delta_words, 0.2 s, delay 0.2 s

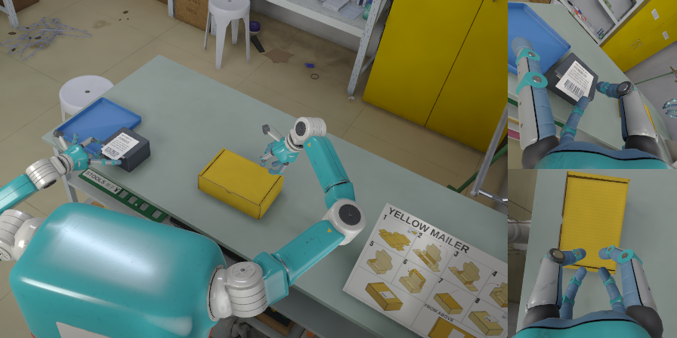R 144 1102 1042, -44 88 17, 84 34 42, 30, tips 0 -22 123, 22 0 123, 0 22 123, -22 0 123. L -395 1130 1097, 52 26 81, 15 -97 21, 20, tips 0 17 123, 92 0 112, 0 -17 123, -96 0 108. Base. Camera 2072, 6 73 68, 100 -9 0

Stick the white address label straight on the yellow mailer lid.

R right 16 down 2 near 1 cw 1 tipright 1 close 1t500501500i500500500m500500500r500500500 L left 2 down 10 near 1 tipaway 0 open 1t500500500i504500496m500500500r500500499 B498500500
